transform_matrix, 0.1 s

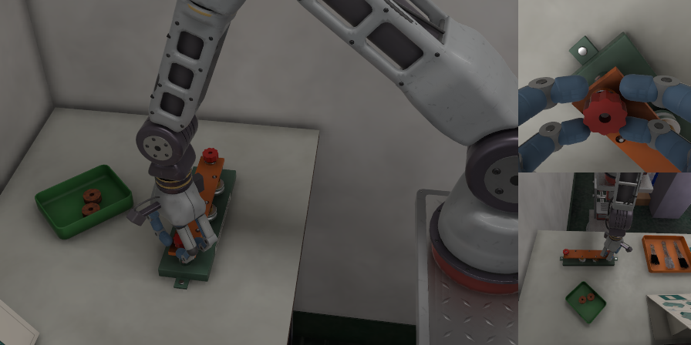R 714 -55 64, -1 0 -100, 78 -62 -1, 21, tips 19 -18 130, 18 19 130, -18 18 130, -18 -19 130. Base. Camera 441 735 972, 13 -73 -67, -99 -16 -2
matrix: 0.624 0.781 -0.007 0.714 0.781 -0.624 0.005 -0.055 -0.001 -0.009 -1.000 0.064; gripper: 0.021; thumb: 0.019 -0.018 0.130; index: 0.018 0.019 0.130; middle: -0.018 0.018 0.130; ring: -0.018 -0.019 0.130
base: 0.000 0.000 0.000

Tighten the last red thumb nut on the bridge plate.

matrix: 0.132 0.991 -0.009 0.713 0.991 -0.132 0.000 -0.056 -0.001 -0.009 -1.000 0.064
